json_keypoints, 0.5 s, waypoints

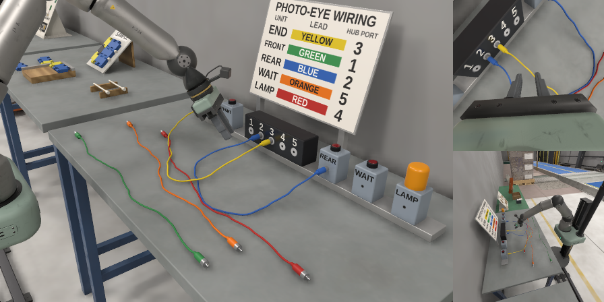R 629 -123 111, 37 -38 -85, -73 -68 -1, 27. Base. Camera -7 -968 573, 54 72 -44, 80 -60 0
{"arm": {"points": [584.6, -76.7, 212.2, 645.8, -106.7, 110.7, 611.6, -138.8, 110.4]}, "base": [0.0, 0.0, 0.000]}

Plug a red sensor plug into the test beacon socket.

{"arm": {"points": [535.8, -241.7, 200.8, 587.0, -298.0, 105.2, 544.3, -317.3, 105.2]}, "base": [0.0, 0.1, 0.000]}
